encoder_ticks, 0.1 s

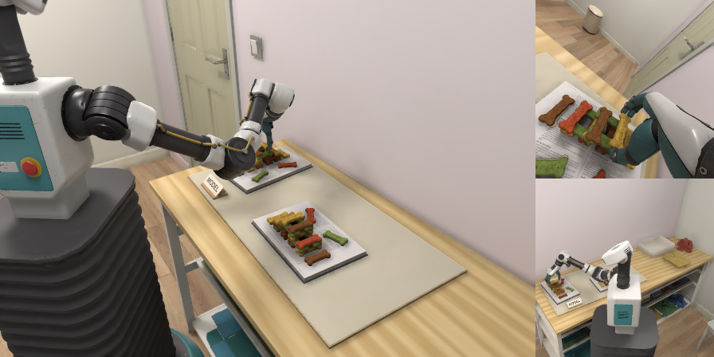R joints 33 46 81 69 -87 -44, 521 -452 100, 0 0 -100, 75 66 0, 65, tips 14 6 124, 24 85 125, 6 87 125, -10 42 56, -22 42 51. Torso joints 320. Base. Camera -798 -650 734, 85 12 -51, 11 -99 -5
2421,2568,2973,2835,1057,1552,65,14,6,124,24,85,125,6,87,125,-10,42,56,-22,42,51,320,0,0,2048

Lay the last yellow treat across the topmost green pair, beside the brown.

2413,2562,2960,2829,1071,1537,50,15,19,124,23,76,125,6,84,125,-10,43,56,-22,42,51,320,0,0,2048
